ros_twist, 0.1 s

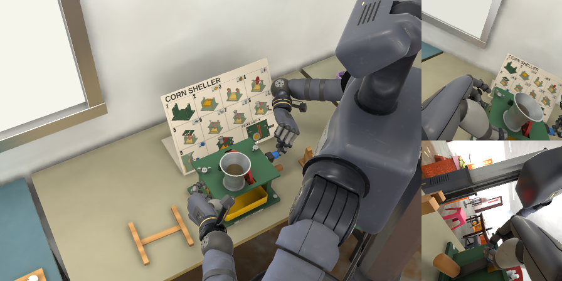R 257 -230 932, 6 77 -64, -72 48 51, 0, tips 19 41 123, 17 50 123, 6 45 63, -10 42 56, -22 42 51. L 346 66 1042, -7 -86 -50, -100 9 -1, 54, tips 14 0 125, 15 -94 126, 6 -44 74, -10 -41 66, -21 -39 60. Base. Camera 66 708 2071, 27 -59 -76, -90 -43 1

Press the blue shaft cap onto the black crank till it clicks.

right_twist: {linear: {x: -0.028, y: -0.041, z: 0.003}, angular: {x: 0.00, y: 0.00, z: 0.00}}
right_gripper: {position: 0.000}
right_thumb: {thumb_x: 0.000, thumb_y: 0.000, thumb_z: 0.000}
right_index: {index_x: 0.000, index_y: 0.000, index_z: 0.000}
right_middle: {middle_x: 0.000, middle_y: 0.000, middle_z: 0.000}
right_ring: {ring_x: 0.000, ring_y: 0.000, ring_z: 0.000}
right_little: {little_x: 0.000, little_y: 0.000, little_z: 0.000}
left_twist: {linear: {x: 0.000, y: 0.000, z: 0.000}, angular: {x: 0.00, y: 0.00, z: 0.00}}
left_gripper: {position: 0.054}
left_thumb: {thumb_x: 0.000, thumb_y: 0.000, thumb_z: 0.000}
left_index: {index_x: 0.000, index_y: 0.000, index_z: 0.000}
left_middle: {middle_x: 0.000, middle_y: 0.000, middle_z: 0.000}
left_ring: {ring_x: 0.000, ring_y: 0.000, ring_z: 0.000}
left_little: {little_x: 0.000, little_y: 0.000, little_z: 0.000}
cmd_vel: {linear: {x: 0.000, y: 0.000}, angular: {z: 0.00}}
